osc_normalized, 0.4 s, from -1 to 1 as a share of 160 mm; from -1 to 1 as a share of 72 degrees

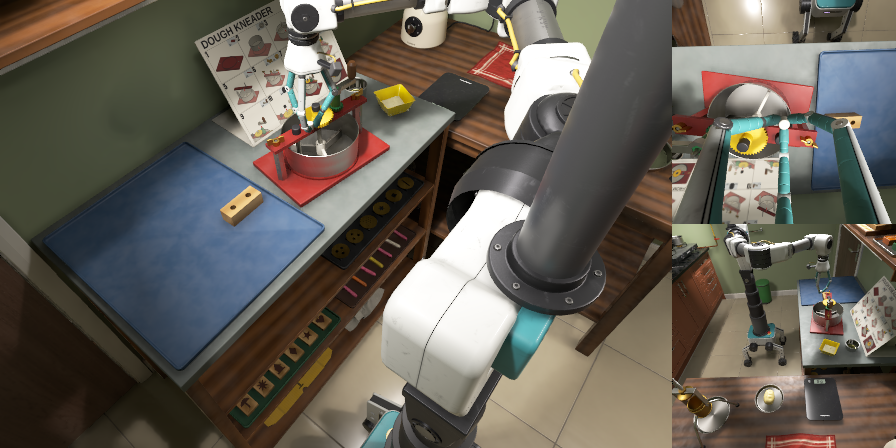R 556 -334 1025, 2 4 -100, 53 85 4, 11, tips 0 -12 198, 11 6 198, -10 6 198. Base. Camera -32 250 1677, 42 -47 -78, -78 -63 -5

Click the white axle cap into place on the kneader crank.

[0.176, -0.502, 0.243, 0.000, 0.000, 0.000, 1.00, 0.000, 0.000, 0.000, 0.000, 0.000, 0.000, 0.000, 0.000, 0.000, 0.000, 0.000, 0.000]
